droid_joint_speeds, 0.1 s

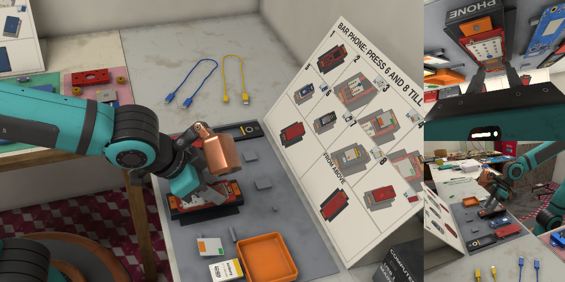R joints 27 -26 139 9 28 -12, 461 -189 38, 58 -22 -78, 36 93 1, 44. Camera 155 -583 649, 44 57 -69, 80 -60 1

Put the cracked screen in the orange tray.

[-0.01, 0.01, 0.00, -0.01, 0.00, 0.01, 0.72]
